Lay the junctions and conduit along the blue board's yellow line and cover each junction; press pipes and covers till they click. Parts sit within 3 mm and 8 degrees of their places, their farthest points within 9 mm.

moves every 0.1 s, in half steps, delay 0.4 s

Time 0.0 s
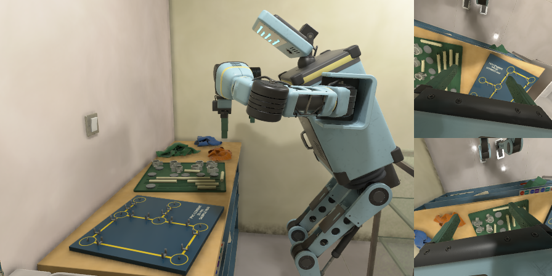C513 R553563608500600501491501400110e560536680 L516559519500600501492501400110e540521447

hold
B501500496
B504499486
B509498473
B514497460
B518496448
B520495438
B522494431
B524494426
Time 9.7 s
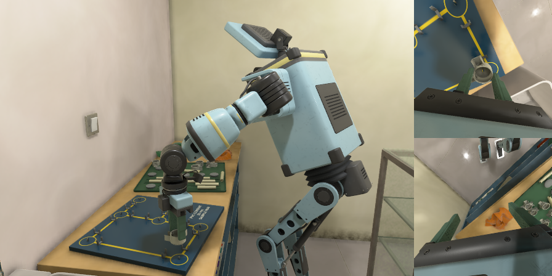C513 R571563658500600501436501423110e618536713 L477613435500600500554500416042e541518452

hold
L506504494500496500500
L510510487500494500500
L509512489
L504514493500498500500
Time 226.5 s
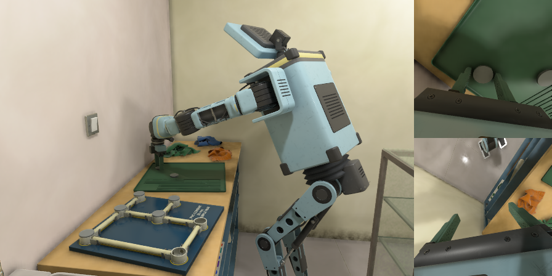C513 R589563686500600500418500443110e658528715 L435627627500600500549500413052e479556565

hold
L500488500
L501472498
L503452490
L508440477
L518442448
L529458420
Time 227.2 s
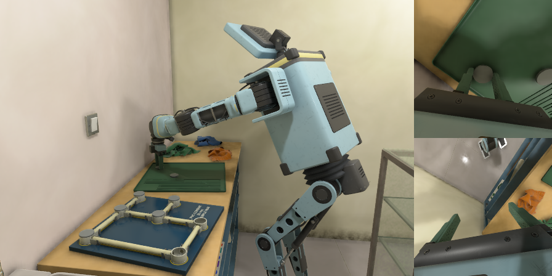C513 R589563686500600500418500443110e658528715 L435626627500600500549500413042e479556565

L536478401
L539492395
L540498396
L540500396e512482390
L540502396
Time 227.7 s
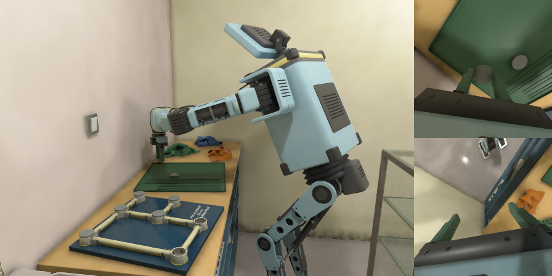C513 R589563686500600500418500443110e658528715 L439613614499600500549501413042e473551547

L539502395
L538502397
L539500398
L539500398
L538498397
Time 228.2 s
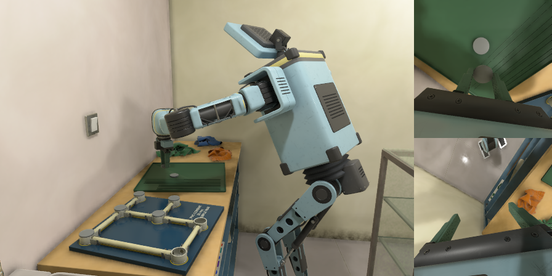C513 R589563686500600500418500443110e658528715 L449612588500600500549501413042e475548516

L538498397
L539500398
L539500398
L538500397
L538498397
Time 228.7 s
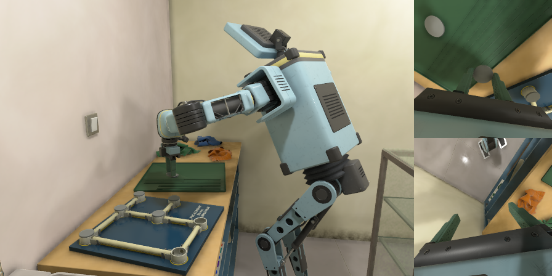C513 R589563686500600500418500443110e658528715 L460612558500600500549500413042e485539490

L539498398e571440453
L539500398e571442460
L539500398e572444467
L539500395
L539498398
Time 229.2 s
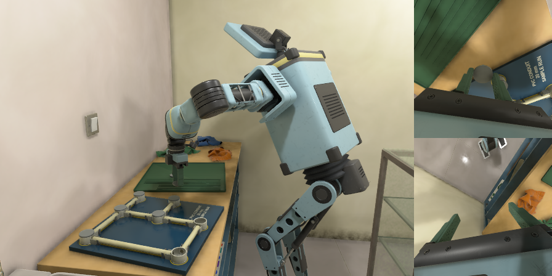C513 R589563686500600500418500443110e658528715 L470612530500600500549500413042e502522472

L539498398498500499500
L538500397e560460491
L538502397e560468492
L538502400e554474494
L534504411
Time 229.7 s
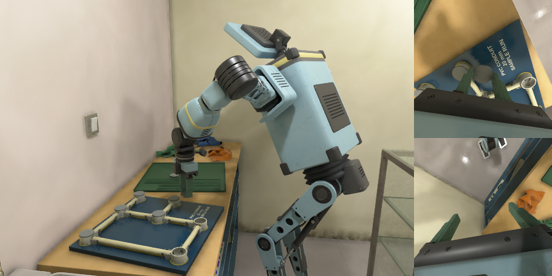C513 R589563686500600500418500443110e658528715 L480612502500600500549500413042e521507464

L527510428
L518514453
L509514475
L504508489
hold
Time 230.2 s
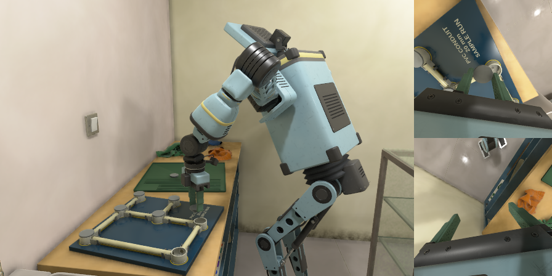C513 R589563686500600500418500443110e658528715 L489613479500600500549500413042e535498462

L500500500
hold
L502502501
L503510502
L506518501
L504520500
L500518500
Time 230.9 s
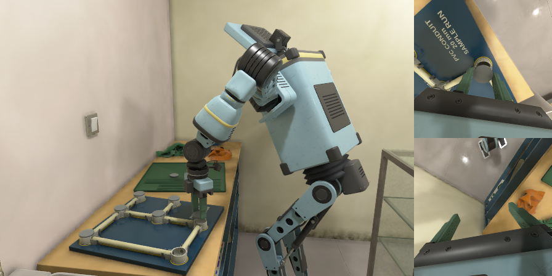C513 R589563686500600500418500443110e658528715 L491616471500600500549500413042e537499461

L500514500
L500508500500500500510
hold
hold
hold
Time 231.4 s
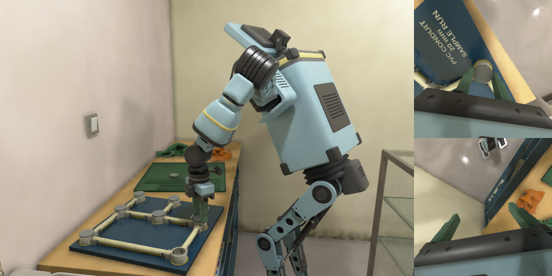C513 R589563686500600500418500443110e658528715 L492620472500600500549500413042e534500461

hold
L500492500
L500484500500500500466e517496498
L500488500e514498499
Le504500500
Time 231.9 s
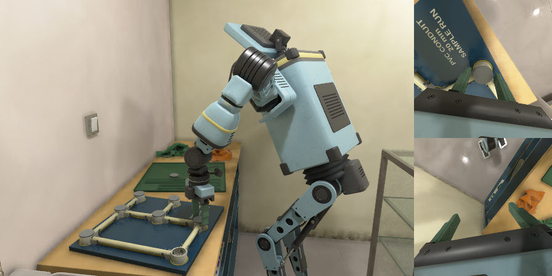C513 R589563686500600500418500443110e658528715 L492621472500600500549500413052e533501461

hold
hold
L500500500
hold
L500512500
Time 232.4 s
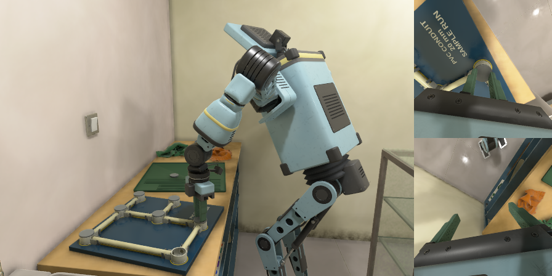C513 R589563686500600500418500443110e658529715 L492619472500600500549500413020e536500461

L500524500
L500528500
L500534500
L500536500
L500534500
L500522500
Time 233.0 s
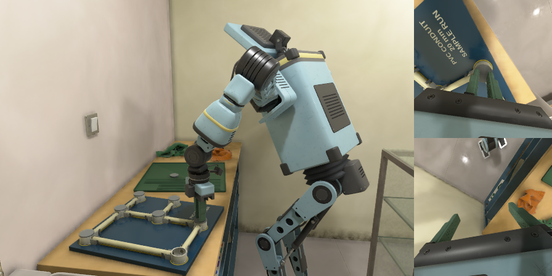C513 R589563687500600500418500443110e658528715 L492619472500600500549500413018e535501461

L500510500
L500504500
L500502500
hold
hold
L501502498500500500534
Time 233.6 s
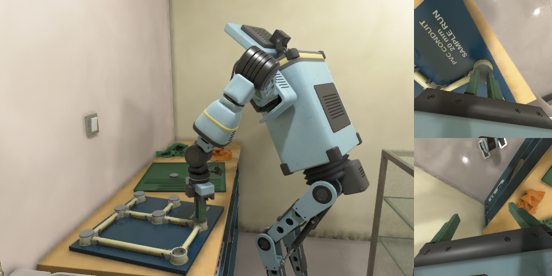C513 R589563686500600500418500443110e658529715 L492619472500600500549500413018e535501461

hold
hold
hold
L497502501
hold
L500492500
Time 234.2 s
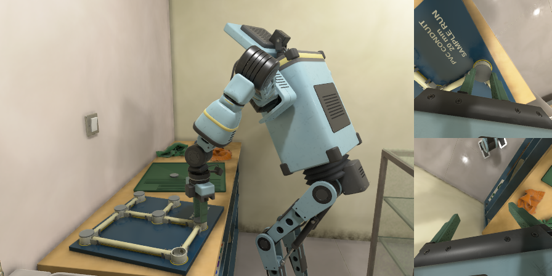C513 R589563686500600500418500443110e658528715 L492619471500600500549500413039e535500461

L500480500
L497472514500498500500
L487472543e502492501
L478482571500496500500e483502502
L472492590500494500500e466512504
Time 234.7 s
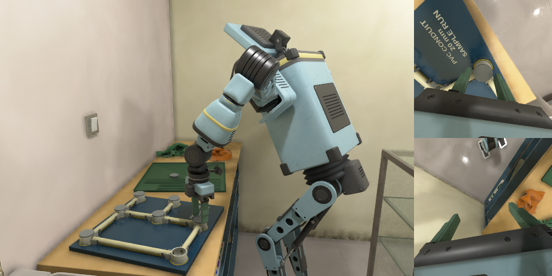C513 R589563686500600500418500443110e658529715 L492618472500600500549500413052e535500461

L471498601500492500500e453524506
L470500605500492500500e447532504
L470500605500492500500e441540506
L469502604500492500500e440548508
L469502604502492501500
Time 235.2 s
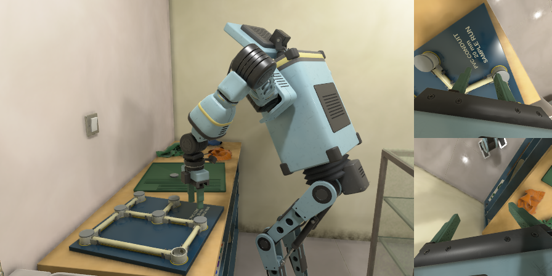C513 R589563686501600500418500443110e658528715 L488613488500600500552500415052e533499462

L469502604502490501500
L469500604500490500500
L469500604500490500500
L470500602500492500500
L470502605500492500500
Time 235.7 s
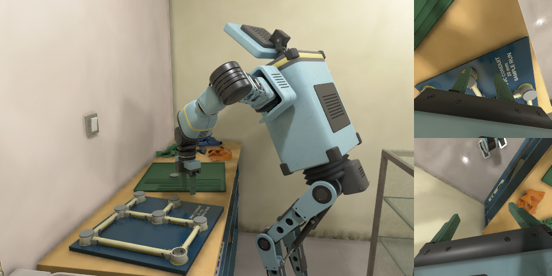C513 R589563686500600500418500443110e658528715 L480613516500600500558500419052e517510465

L469502604502490501500
L470502602501490503500
L470500602499492502500
L470500605500492500500e443550580
L471500603500492500500
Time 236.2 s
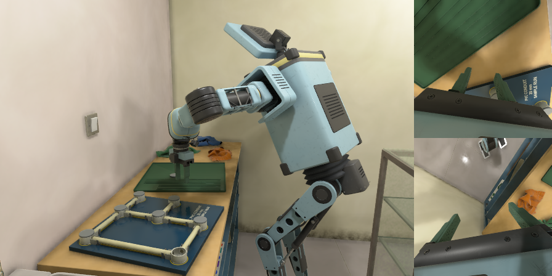C513 R589563686500600500418500443110e658528715 L473613541501600500565499424052e498527475

L470500602502492501500
L470504602502492501500
L470508602500492500500
L475516594500494500500
L480526576501496503500
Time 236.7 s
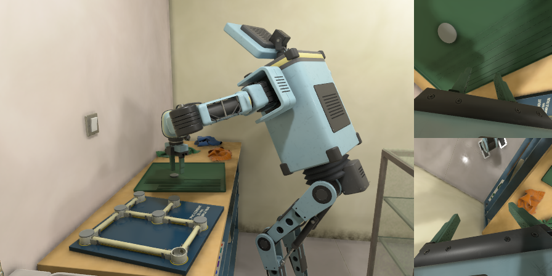C513 R589563686500600500418500443110e658528715 L464613572500600500571499430052e482542496

L486530549501496503500
L493528524
L498520508
hold
L498502499500500500500
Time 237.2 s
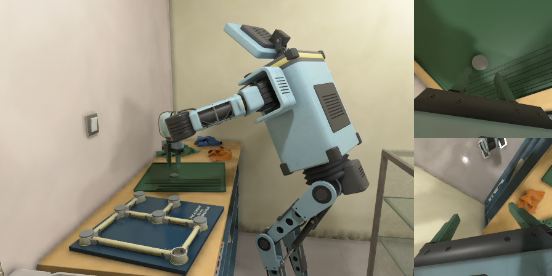C513 R589563686500600500418500443110e658528715 L458617596500600500575500434052e475552520

hold
hold
L502508501
L504518500
L504526500
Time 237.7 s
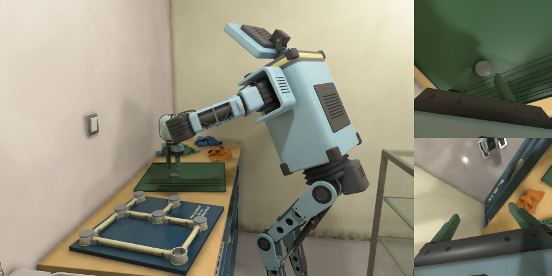C513 R589563686500600500418500443110e658528715 L457621598500600500576500435052e475554524

L500528500
L500524500
L500516500
hold
L500502500
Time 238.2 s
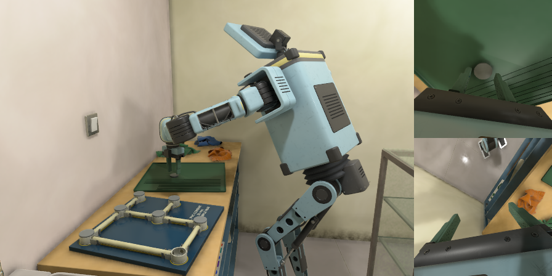C513 R589563686500600500418500443110e658528715 L457625598500600500576500435052e475555524

L500500500500500500479
hold
hold
hold
hold
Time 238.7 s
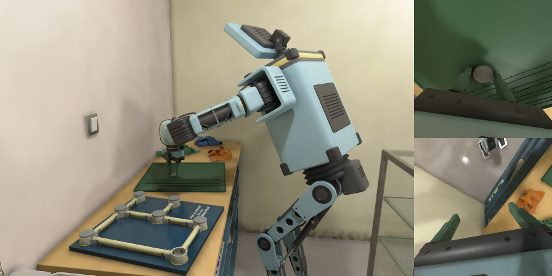C513 R589563686500600500418500443110e658528715 L457628598500600500576500435050e475557524

hold
L500488500
L501472498
L501450489
L503438474
L507442442
L511458412
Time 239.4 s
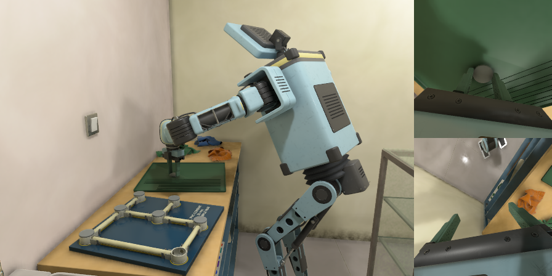C513 R589563686500600500418500443110e658528715 L457626598500600500576500435042e475556524

L514478395
L514492391
L515498389
L515500389
L515500389
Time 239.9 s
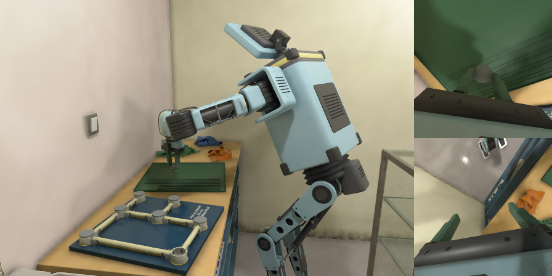C513 R589563686500600500418500443110e658528715 L459613583499600500576501435042e476549511

L516500387
L515500389
L516500390
L516500390
L515498389e565444454
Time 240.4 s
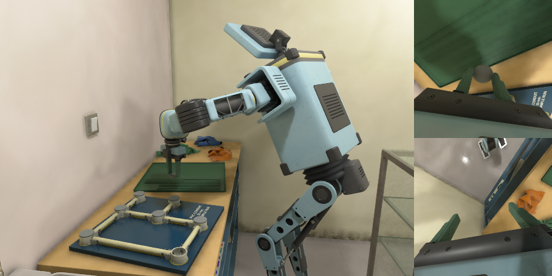C513 R589563686500600500418500443110e658528715 L463612553500600500576500435042e488537486

L515498389e567452460
L515500389e562452468
L515500389
L515500389
L515498389
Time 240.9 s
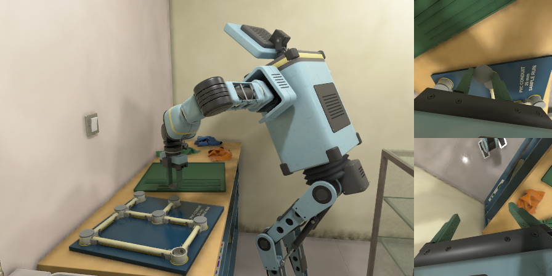C513 R589563686500600500418500443110e658528715 L467612523500600500576500435042e504520470

L515498389
L515500389499500497500e544482488
L516500390e541492489
L515498392e538496489
L515498389
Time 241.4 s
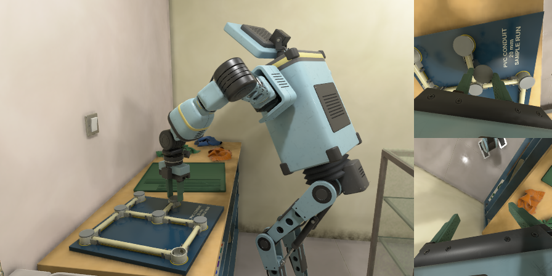C513 R589563686500600500418500443110e658528715 L470612493499600500576500435042e520508464

L514500391
L515500392
L516500390
L515502392
L513508404e513536489
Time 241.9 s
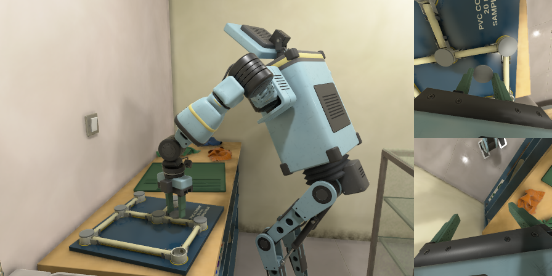C513 R589563686500600500418500443110e658528715 L474612463500600500576500435042e530505461

L510512421e505536491
L506514448500500500500
L504514472
L501508489
hold
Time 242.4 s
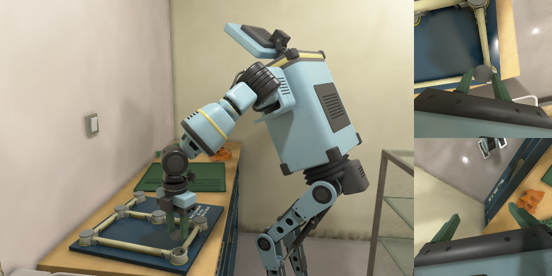C513 R589563686500600500418500443110e658528715 L477613438500600500576500435042e535511458

hold
L500510500
L500518500
L500520500
L500518500
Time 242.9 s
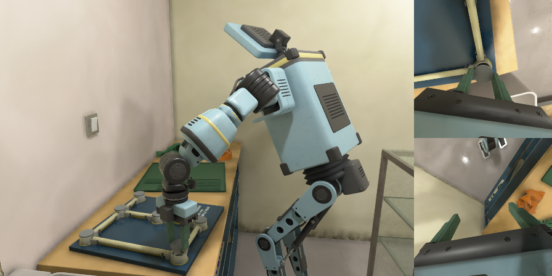C513 R589563686500600500418500443110e658528715 L478616430500600500576500435042e534516457

L500512500
L500508500500500500510
hold
hold
hold
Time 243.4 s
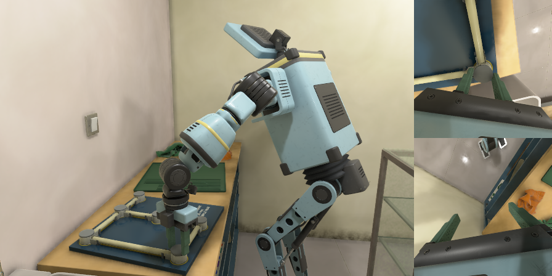C513 R589563686500600500418500443110e658528715 L478620430500600500576500435042e533518458

hold
hold
hold
hold
L500498500
L500492500
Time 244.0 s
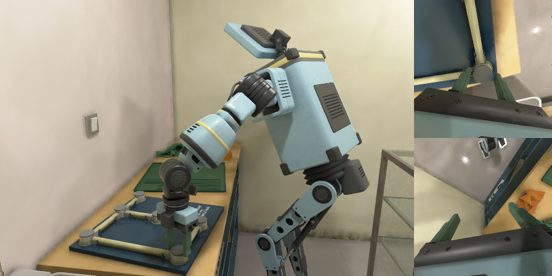C513 R589563686500600500418500443110e658528715 L478621430500600500576500435052e533518458

L500486500
L500488500
hold
hold
L501500498500500500466
hold
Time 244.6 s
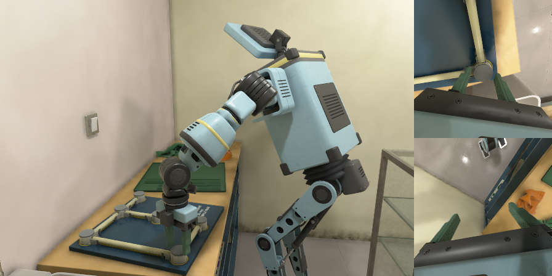C513 R589563686500600500418500443110e658528715 L478619430500600500576500435052e533517458

hold
hold
hold
hold
L500502500
